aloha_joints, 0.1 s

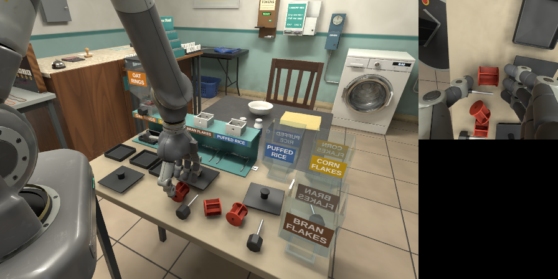R joints -52 31 -15 132 16 23 -30, 365 243 61, 0 0 -100, 74 67 0, 58, tips 0 -42 176, 30 39 178, 0 39 178, -30 39 178. Torso joints 756. Base. Camera 224 -300 512, 35 80 -48, 91 -40 0
[-0.908, 0.533, -0.256, 2.296, 0.287, 0.404, -0.517, 0.38, 0.000, -0.042, 0.176, 0.030, 0.039, 0.178, 0.000, 0.039, 0.178, -0.030, 0.039, 0.178, 0.756, 0.000, 0.000, 0.000]

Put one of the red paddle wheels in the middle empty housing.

[-0.890, 0.558, -0.237, 2.293, 0.307, 0.377, -0.522, 0.38, 0.000, -0.042, 0.176, 0.030, 0.039, 0.178, 0.000, 0.039, 0.178, -0.030, 0.039, 0.178, 0.756, 0.000, 0.000, 0.000]
